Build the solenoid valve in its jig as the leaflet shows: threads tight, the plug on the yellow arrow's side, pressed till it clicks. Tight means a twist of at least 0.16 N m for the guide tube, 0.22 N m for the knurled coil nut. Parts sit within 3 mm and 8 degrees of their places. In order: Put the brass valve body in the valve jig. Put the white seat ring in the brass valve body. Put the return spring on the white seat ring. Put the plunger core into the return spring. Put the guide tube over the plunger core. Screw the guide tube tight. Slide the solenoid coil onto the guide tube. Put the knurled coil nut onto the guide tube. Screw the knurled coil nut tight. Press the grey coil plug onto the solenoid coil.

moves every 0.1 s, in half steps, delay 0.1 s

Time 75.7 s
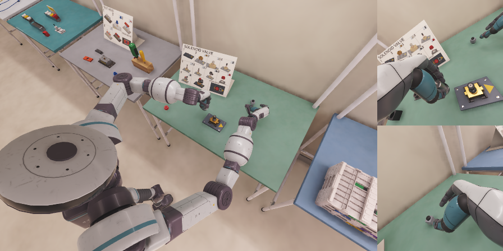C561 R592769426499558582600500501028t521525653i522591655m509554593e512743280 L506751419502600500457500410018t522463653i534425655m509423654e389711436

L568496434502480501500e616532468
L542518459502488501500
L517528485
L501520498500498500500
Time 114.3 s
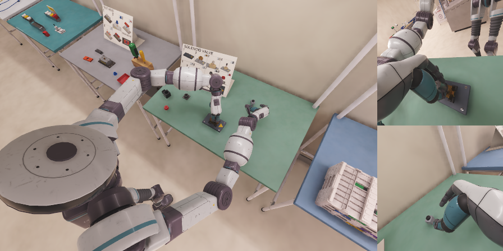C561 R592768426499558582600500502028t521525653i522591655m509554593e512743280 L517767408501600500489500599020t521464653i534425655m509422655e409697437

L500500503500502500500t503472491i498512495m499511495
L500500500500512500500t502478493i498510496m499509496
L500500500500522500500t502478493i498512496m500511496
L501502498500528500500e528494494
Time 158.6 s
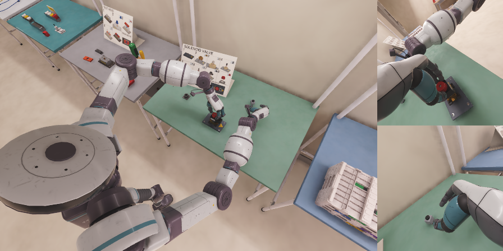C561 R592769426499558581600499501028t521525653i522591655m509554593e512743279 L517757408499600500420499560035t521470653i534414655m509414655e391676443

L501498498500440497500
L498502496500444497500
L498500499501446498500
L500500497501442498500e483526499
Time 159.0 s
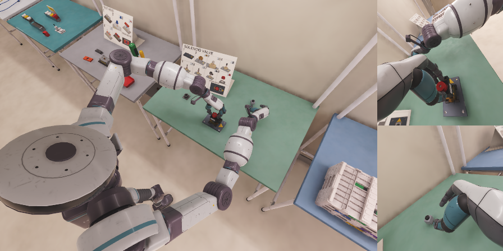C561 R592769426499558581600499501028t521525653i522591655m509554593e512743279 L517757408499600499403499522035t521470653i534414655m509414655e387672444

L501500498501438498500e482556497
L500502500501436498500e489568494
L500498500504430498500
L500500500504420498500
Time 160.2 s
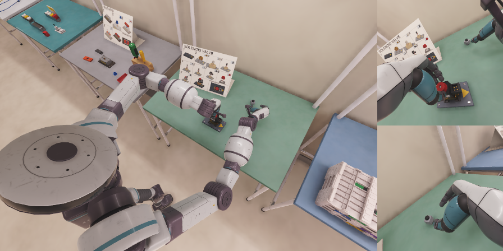C561 R592769426499558581600499501028t521525653i522591655m509554593e512743279 L517757408500600499469499405026t522465653i533419654m509419654e407694438

L500500500502500501500t501489497i500505499m500505498
L502500501i499506499
L502500501500520500500e482486507
L500500503500558500500t500489498i499506499m500504499
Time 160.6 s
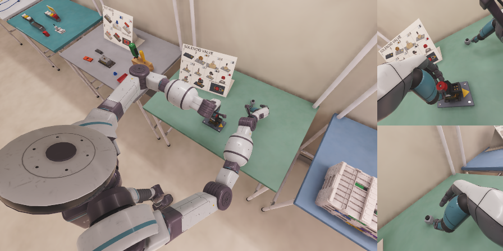C561 R592769426499558581600499501028t521525653i522591655m509554593e512743279 L517757408500600500464500407023t522464652i533419654m508420653e406693438

L499500502500586500500
L497502500498594499500i499506498e414470520
L499500502497592498500
L500500503497588498500
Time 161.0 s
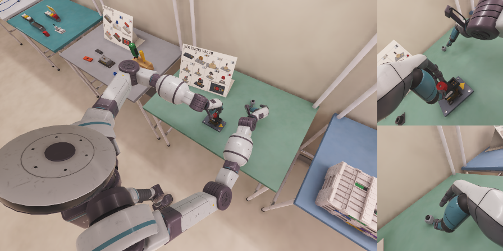C561 R592769426499558581600499501028t521525653i522591655m509554593e512743279 L517757408499600501415500447023t522464653i533419654m508421653e391687442

L502500501497582500500
L500500500497572500500e474462508
L500500500497566498500e490446507
L500500500497562498500e501448506
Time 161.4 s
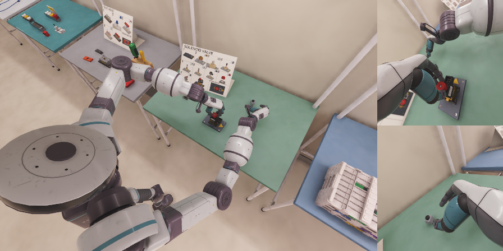C561 R592769426499558581600499501028t521525653i522591655m509554593e512743279 L517757408499600501400499499023t521464653i533419654m508421653e385679444

L502500501496560499500
L502500501497558500500e516488499
L502500501497558500500
L500500500497560500500
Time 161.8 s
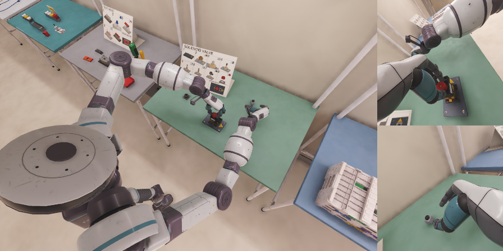C561 R592768426499558581600499501028t521525653i522591655m509554593e512743279 L517757408500600501409500542023t522464653i533419654m508421653e387675444

L500502500499562502500
L501500498499566502500e542520495
L501500498499576502500
L501502498499584502500
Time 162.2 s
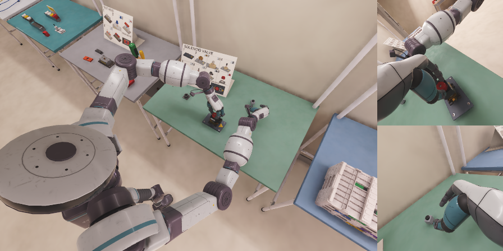C561 R592769426499558581600499501028t521525653i522591655m509554593e512743279 L517757408500600500441500580023t521464653i533419654m508420653e396680442

L501500498499590502500e586516480
L501502498499594502500
L501502498502594501500e600504471
L501502498503594502500
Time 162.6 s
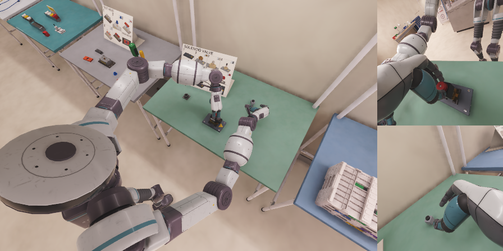C561 R592769426499558581600499501028t521525653i522591655m509554593e512743279 L518757408502600499504501600023t521464653i533419654m508421653e414683438

L498500499502594504500e597494466
L498502499502594504500
L500502500505594504500e580488465
L500500500505590504500
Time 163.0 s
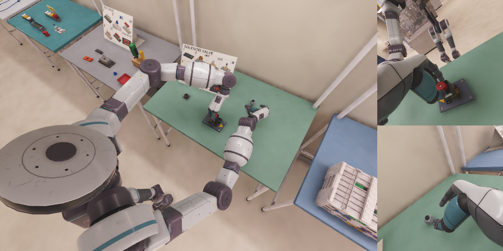C561 R592769426499558581600499501028t521525653i522591655m509554593e512743279 L518757408502600498567500574023t521464653i533419654m508421653e431682431

L498500499505560504500
L497500500503524502500
hold
hold
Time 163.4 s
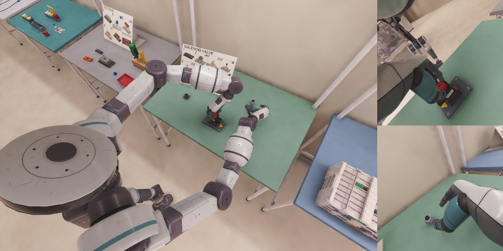C561 R592769426499558581600499501028t521525653i522591655m509554593e512743279 L518757408501600498584500554023t522464653i533419654m508421653e436681429

Lt501491498i499505499m500503500
Lt500496499i500502500m500501500
L499500502502496501500t500501500i500499500m500499500
L499502502503466500500e483500509
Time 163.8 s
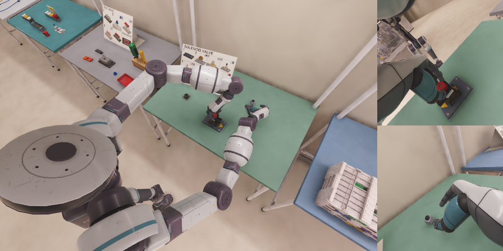C561 R592769426499558581600499501028t521525653i522591655m509554593e512743279 L518757408500600499584501555025t522465653i533419654m508420654e436681429

L499502502503428500500i500499500m500499500
L498500503500410500500t500501500i500499500m500498500e437510530
L496500502498406499500t500502500i500497500m500497500
L496500502498404499500t500503500e412504536
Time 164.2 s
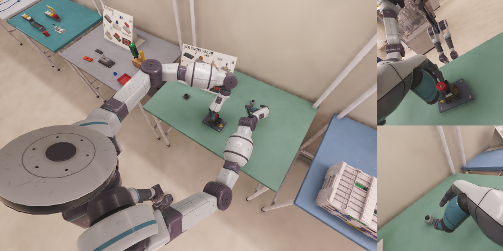C561 R592769426499558581600499501028t521525653i522591655m509554593e512743279 L518757408500600500540500592029t521467653i533417654m508418654e425683434

L499500502498404499500
L499498502500404497500t500502500m500498500
L497500500500406497500e400492529
L497498500498406496500m500498500
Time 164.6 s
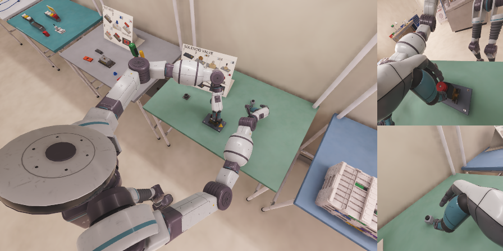C561 R592769426499558581600499501028t521525653i522591655m509554593e512743279 L518758408499600501471499596033t521469653i533415654m508416654e406682440

L499498502498408496500e410478519
L498500499498418496500i500499500m501499500
L498498499500430497500m501499501e447466510
L498502499500436497500i500499501
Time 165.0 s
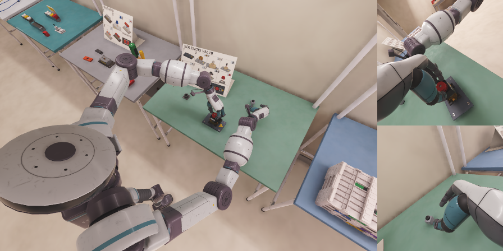C561 R592769426499558581600499501028t521525653i522591655m509554593e512743279 L517758408498600500422499562034t521470653i533414654m509414654e392676443

L500498500501440496500e471468505
L500498497501442498500
L500498497501444498500e482498501
L500500497501444498500e477526500
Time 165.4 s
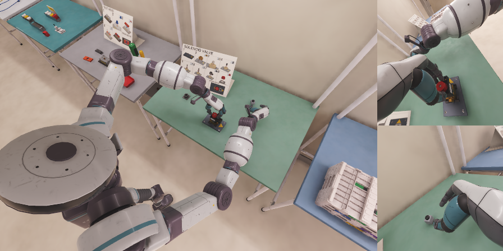C561 R592769426499558581600499501028t521525653i522591655m509554593e512743279 L517757408499600500403499524035t521470653i533414655m509414655e387672444

L500500500501440498500e481550498
L500502500501436498500e488564496
L502500501502430497500e503560492
L502498501504422498500
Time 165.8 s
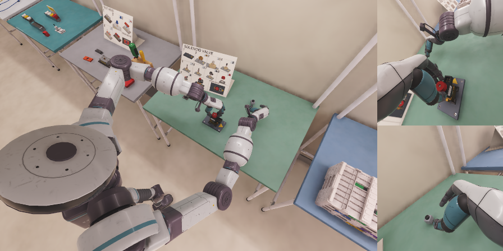C561 R592769426499558581600499501028t521525653i522591655m509554593e512743279 L517758408499600499403499477035t521470653i533414655m509414655e385684443

L503498500504414498500i500501500m500501500
L504500498503410500500t501496499i500503499m500502499e567530488
L504500498503406500500t500500501i500502500m500501500
L503498500504406501500t500497500i500503500m500503500e593528478
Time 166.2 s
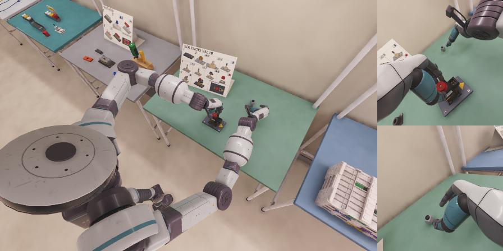C561 R592769426499558581600499501028t521525653i522591655m509554593e512743279 L517758408501600498436499423031t521468653i533416654m509415654e397690441

L501500498504420501500i500502500m500501500
L501496498504454501500t501492498i500505499m499505499
Lt501487497i499507498m499507498
L500500500t501487497
